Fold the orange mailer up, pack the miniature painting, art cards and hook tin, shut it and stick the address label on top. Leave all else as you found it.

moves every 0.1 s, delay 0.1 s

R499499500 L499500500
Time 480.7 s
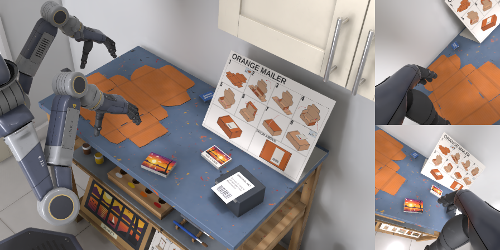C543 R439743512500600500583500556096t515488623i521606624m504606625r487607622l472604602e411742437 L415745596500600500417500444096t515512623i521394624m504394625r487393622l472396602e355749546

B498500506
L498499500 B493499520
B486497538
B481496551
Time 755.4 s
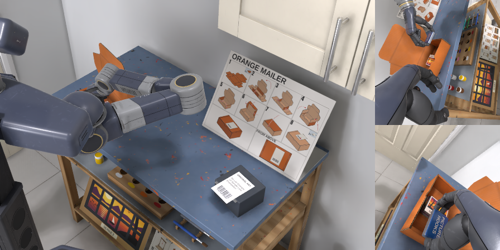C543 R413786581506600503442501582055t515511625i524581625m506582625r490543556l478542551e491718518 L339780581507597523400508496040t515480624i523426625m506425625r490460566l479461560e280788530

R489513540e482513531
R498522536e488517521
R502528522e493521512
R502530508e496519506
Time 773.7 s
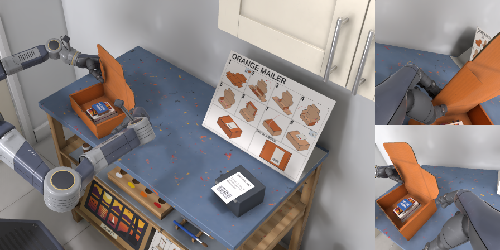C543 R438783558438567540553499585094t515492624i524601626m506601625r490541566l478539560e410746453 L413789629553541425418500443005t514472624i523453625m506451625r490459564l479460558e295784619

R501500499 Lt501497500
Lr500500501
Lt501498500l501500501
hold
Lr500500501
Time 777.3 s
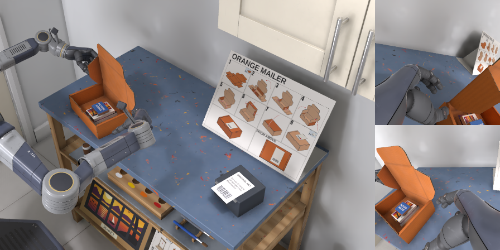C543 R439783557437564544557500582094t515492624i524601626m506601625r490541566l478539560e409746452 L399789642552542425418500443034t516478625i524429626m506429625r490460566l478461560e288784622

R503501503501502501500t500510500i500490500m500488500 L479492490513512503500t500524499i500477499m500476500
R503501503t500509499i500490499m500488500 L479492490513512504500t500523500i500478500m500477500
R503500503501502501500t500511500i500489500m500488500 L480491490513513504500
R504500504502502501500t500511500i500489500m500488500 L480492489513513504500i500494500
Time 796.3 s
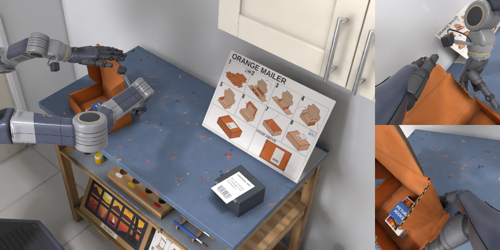C543 R431795587433573509550536579092t515493625i524600626m506600626r490540566l479539560e425730490 L416761596538592511411539475029t556396574i527357597m504347602r482355597l461377585e319765624

L493505496501500497500t501500500
L489505493502500494500
L489506492502500491500
L491508492503500490500t501500500
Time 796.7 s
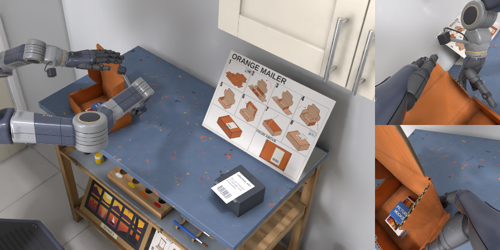C543 R431795587433573509550536579092t515493625i524600626m506600626r490540566l479539560e425730490 L414764594544589512414545476029t555396574i527357597m504347602r482355597l461377585e316770623

L493509494503500490500
L494510495503500490500t501500500e481518493
L495509497502500492500t499500500r500501501
L496509497501500493500
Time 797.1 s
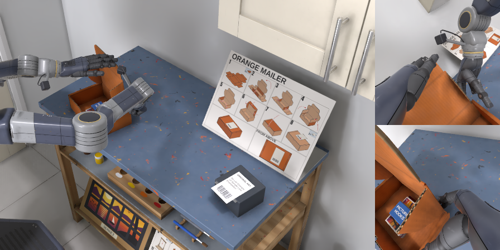C543 R431795587433573509550536579092t515493625i524600626m506600626r490540566l479539560e425730490 L412767591557581516422559479030t557396574i527357597m504346601r482354596l461377585e308779620

L496511497501500494500r500501502
L497514497502499494500
R499500500 L498516498502499494500r500502503
L498518498501500495500m500503504r500504505
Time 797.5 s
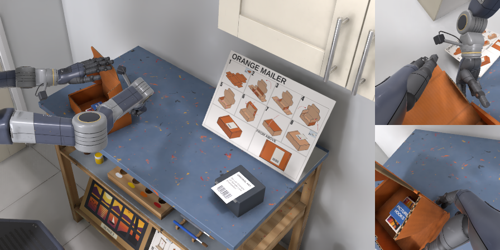C543 R431795587433573509550536579092t515493625i524600626m506600626r490540566l479539560e425730490 L411771590566573519430568481031t556396574i527357597m505344598r482351592l461377585e300786615

L498521499500500496500
L499524499500500497500r499505507
L499526500499500499500m499507509r499509512
L499525500497499504500m499510513
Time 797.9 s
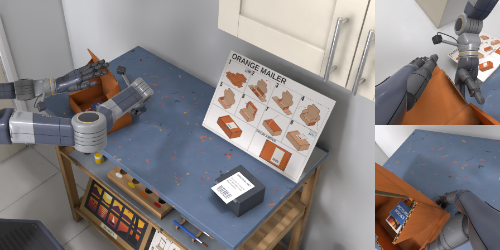C543 R431795587433574509550536579092t515493625i524600626m506600626r490540566l479539560e425730490 L410775588573564521437576484033t556396574i527357597m505339592r482346585l461377585e292793607

L498523501495499511500m499510512e504495508
L497521502493499516500m499511514r498513518
L497512502493499518500m500511513r499513517
Ri500498500 L493500499494499517500m499509510r499511512
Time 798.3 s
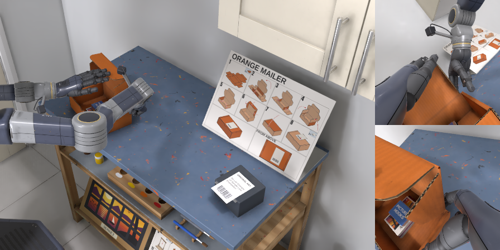C543 R431795587433573509550536579092t515493625i524601625m506600626r490540566l479539560e425730491 L408782588565573519429568481030t556396574i527357597m504346601r482353596l461377585e290793607

L490493497494500517500m500508508r500510510
L491494497495500514500
Lm500504504r500506505
Lm499501501r500505503
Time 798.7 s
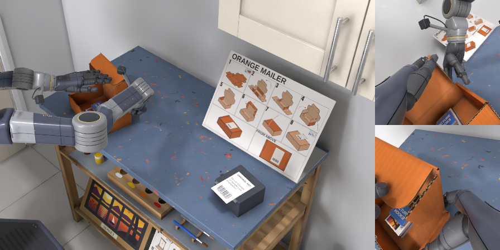C543 R431795587433574509550536579092t515493625i524600625m506600626r490540566l479539560e425730490 L404780587549586514417551477026t556396574i527357597m504353608r482362605l461377585e300787614

Lr500503502
Lm499497497r500502501
L497501499499500502500m499496497r500501500
Ri500501500 L492502496m500498498r500499499
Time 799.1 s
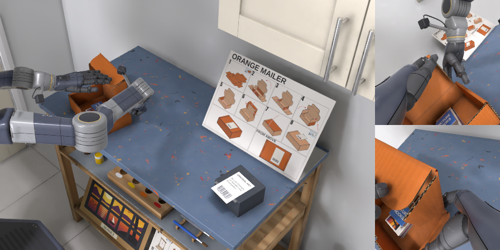C543 R431795587433573509550536579092t515493625i524600625m506600626r490540566l479539560e425730490 L404780587549586514417550477027t556396574i527357597m504352607r483362604l461377585e300786614

L488503493499500502500m500497497r499498498
L487504492499500503500m501499499r499497498e497501499
Ri500499500 L488504493499500503500m501498497r500498498e498501500
L488504493499500503500m501499498e497503498
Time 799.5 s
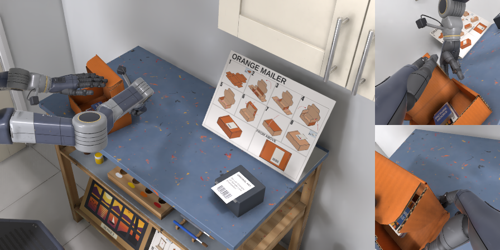C543 R431795587433573509550536579092t515494625i524601625m506600626r490540566l479539560e425730490 L400781584546588513415548477029t556396574i527357597m504347603r482357599l461377585e299787614

L488505492499500503500m501499498r500500501e497503497
L488506492499500503500
L488506493499500503500m500501501r500502502
L489506493499500503500m500501501r500502502
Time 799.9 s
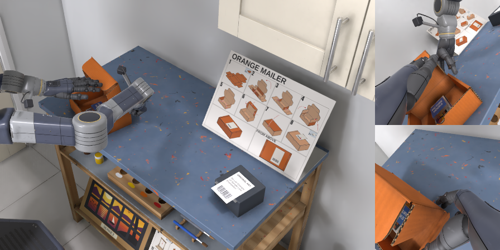C543 R431795587433573509550536579091t515493625i524600625m506600626r490540566l479539560e425730490 L394784580543589512414545476030t556396574i527357597m505345599r482354597l461377585e297789612

L492506495m500501502r500502502
L496503498499500501500r500501500
hold
L499501500r500500499
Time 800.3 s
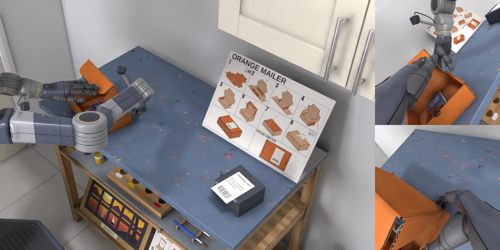C543 R431795587433573509550536579091t515493625i524600625m506600626r490540566l479539560e425730490 L392785579541590512413543476030t556396574i527357597m505346601r482356599l461377585e295790610

Lr500500499
L498502499r500500498
L495506496499500502500m499501501r500500498
L493509495r500499497
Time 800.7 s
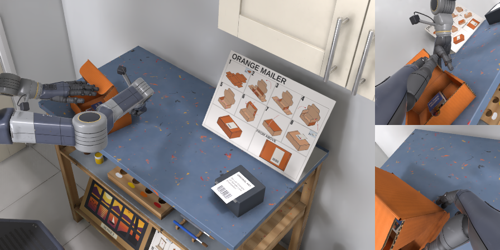C543 R431795587433573509550536579091t515493625i524600625m506600626r490540566l479539560e425730490 L391786578541590512413543476030t556396574i527357597m505346601r482356599l461377585e295791610

L493509495499500502500r500498496
L493508496499500503500m500501501r500497494
L493508496r500497496
L494506497
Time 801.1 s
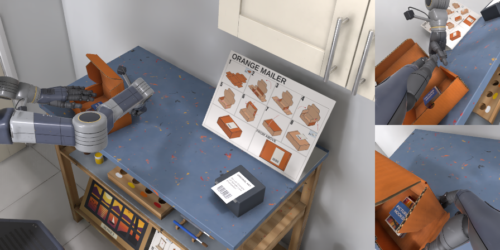C543 R431795587433573509550536579091t515493625i524600625m506600626r490540566l479539560e425730490 L388790576538592510411539476030t556396574i527357597m504347602r483356599l461377585e293792608

L497502498500500501500
hold
hold
hold
